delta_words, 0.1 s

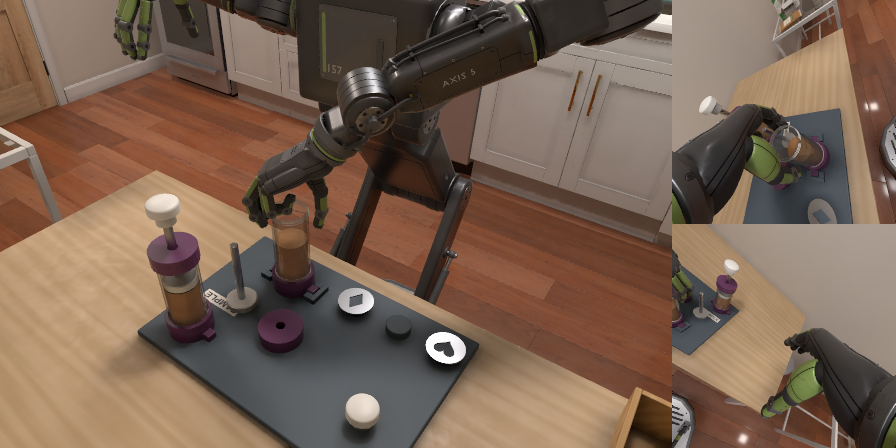R -277 291 872, 0 100 1, -54 1 -84, 96, tips 15 -12 123, 21 106 124, 4 106 125, -13 107 122, -28 104 102. L -67 467 623, -1 100 0, 99 1 -13, 65, tips 15 -7 124, 24 -87 125, 6 -87 126, -10 -40 66, -21 -39 60. Base. Camera 615, 0 61 79, 100 0 0

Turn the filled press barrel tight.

R left 1 down 1 L left 1 away 2 tipaway 1 ccw 13 open 1t500500500i500500500m500500500r500500499l500500500 B500500500
